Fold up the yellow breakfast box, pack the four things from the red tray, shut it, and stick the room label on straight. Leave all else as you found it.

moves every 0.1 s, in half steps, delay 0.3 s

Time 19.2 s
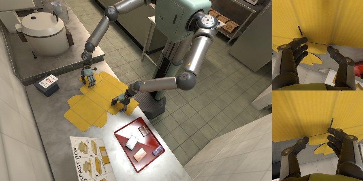C554 R433737426499590456584477450053t500465644i523536646m500536646r477536646e477625503 L500738376458590486572523435054t500537644i523464647m500464647r477464647e586626363

Rt500495501
R501498502500500500500 L501498502
R499500503
R497502505499498498500 L499500504t500502500
R505504515499500498500t500495500 L502502508t500502500
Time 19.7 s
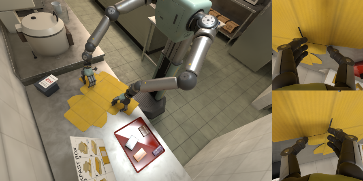C554 R434737425499590455584477451054t500464645i523536646m500536646r477536646e477625503 L501738376458590486572524435055t500537645i523464647m500464647r477464647e587626363

R515504527499504498500 L505502511501504502500t500502500
R530506541499510498500 L511502513500510500500
R543506551501516497500 L517502516500514500500
R552506559501518497500 L519502515502516499500
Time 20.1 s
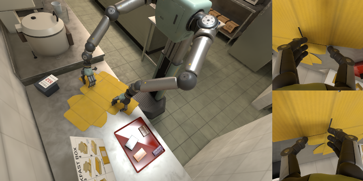C554 R434737426499589455584477451056t500462645i523536646m500536646r477536646e477625504 L501738376458590486572524435056t500538645i523464647m500464647r477464647e587626363

R553506557499516498500t500497501 L517502516502518499500
R555506556499516498500t500498501 L517504516503518501500
R554506552501518496500e493496550 L517504516501516502500
R555506554501518496500t500499501e494498548 L518504517500516500500
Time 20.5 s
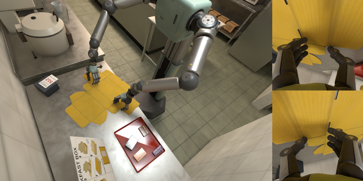C554 R442737436493589456578477442057t500461645i523536646m500536646r477536646e471622518 L503738379457590490565523427056t500538645i523464647m500464647r477464647e589625361

R557506554499516496500e497502549 L518504517502518499500
R556506552499516496500 L516504518502518499500
R550506547499516496500t500499500 L517504520502516499500
R541506537499512496500 L513506515502512499500t500500501
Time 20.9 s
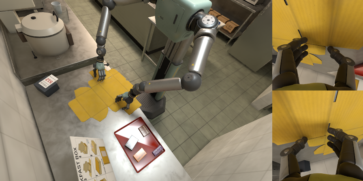C554 R452737446488589457570477432057t500461645i523536646m500536646r477536646e469620530 L506738382455589495555523420056t500538645i523464647m500464647r477464647e591624360

R527506527499508496500 L509504510502506499500
R507494517496502495500 L506492506
R487482512491496490500 L506478505502502499500e502482493
R455466510475490481500 L509460514502502499500
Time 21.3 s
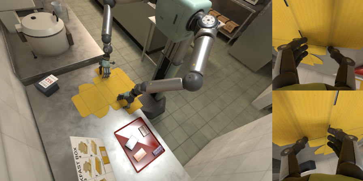C554 R461737454484589458563476426055t500463645i523536646m500536646r477536646e469620540 L508738385455589500546523414056t500539645i523464647m500464647r477464647e593623359

R429456508459482471500t500499500 L517454534503500497500t500499499
R428466504455480470500t500501500 L523466547503500495500
R441482493459480471500 L525486553503500495500
R449492485464482471500 L527496552503500497500
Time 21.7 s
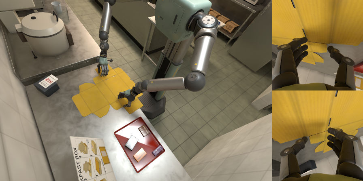C554 R455733456496584446563461433057t500461645i523536646m500536646r477536646e469619547 L510732388456590502545524414056t500538646i523464647m500464647r477464647e594620358

R455496483467484475500 L532498561505500494500e489506505
R467500483473486479500 L538496574504500492500e482506508
R479500488478490484500 L548494592506500492500e478512511
R493498498 L549496596506500492500e477518513
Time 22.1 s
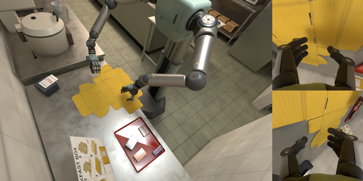C554 R442729454521563426559431458056t500462645i523536646m500536646r477536646e471625546 L516729399459591504547524415055t500537645i523464647m500464647r477464647e595619357

R501496502497500499500 L547496596506500492500e472522517
L546498593506500492500e469526522
L543504585504500492500e468530525
L533512571504500492500e470532526
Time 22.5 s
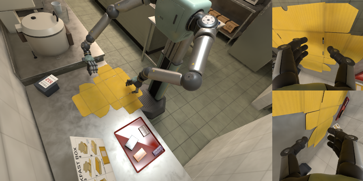C554 R438729452531551420554421471056t500462645i523536646m500536646r477536646e476637534 L525728419465593508548525416055t500537645i523464647m500464647r477464647e591622359

L525518553505500494500e477526522
L517516534503500497500
R503498501 L509510516501500497500
L504504507
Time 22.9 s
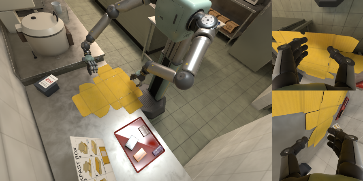C554 R438729452531551420554421471056t500462645i523536646m500536646r477536646e476637534 L533730437470595511550525417055t500537645i523464647m500464647r477464647e585628364

hold
hold
hold
hold
